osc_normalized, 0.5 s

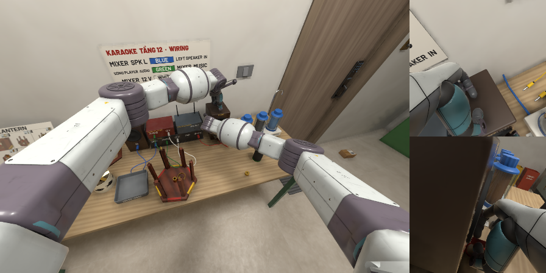R 819 -121 41, 29 6 -96, 22 -97 0, 2, tips 25 38 133, 34 67 135, 9 53 89. L 900 -94 232, -10 -20 -97, -96 -25 15, 15, tips 24 -34 133, 26 -83 135, 9 -54 93. Base. Head 0 45. Camera 116 0 743, 71 0 -70, 0 -100 0

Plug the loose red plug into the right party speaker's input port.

[0.000, 0.000, 0.000, 0.000, 0.000, 0.000, 1.00, 0.003, 0.015, -0.002, 0.006, -0.025, -0.005, 0.000, 0.001, -0.034, 0.000, 0.000, 0.000, 0.000, 0.000, 0.000, 0.65, 0.000, 0.000, 0.000, -0.001, -0.007, 0.007, 0.000, 0.000, 0.000, 0.000, 0.000, 0.000, 0.000, 0.000]
